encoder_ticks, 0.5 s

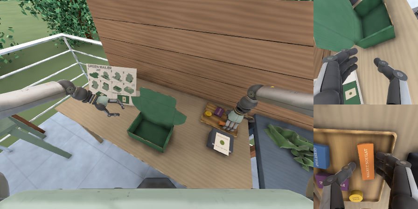R joints 94 61 -123 78 -61 7 -45, 517 -503 804, 0 -1 -100, -90 43 0, 49, tips 0 -34 145, 23 33 147, 0 33 146, -23 33 146. L joints 88 60 -108 85 -42 45 76, 556 244 916, 0 -77 -64, -64 49 -59, 39, tips 0 29 145, 23 -28 146, 0 -28 146, -23 -28 147. Torso joints 736. Base. Head 0 49. Camera 133 0 1460, 66 0 -75, 0 -100 0
3113,2740,651,2941,1351,2127,1533,49,0,-34,145,23,33,147,0,33,146,-23,33,146,3045,2731,817,3016,1565,2554,2918,39,0,29,145,23,-28,146,0,-28,146,-23,-28,147,736,0,0,2048,2047,2603

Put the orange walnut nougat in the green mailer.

3114,2740,652,2942,1350,2127,1534,38,0,-28,145,23,27,147,0,27,146,-23,28,146,3045,2731,817,3015,1565,2555,2918,40,0,30,145,23,-28,146,0,-28,146,-23,-28,146,736,0,0,2048,2046,2603
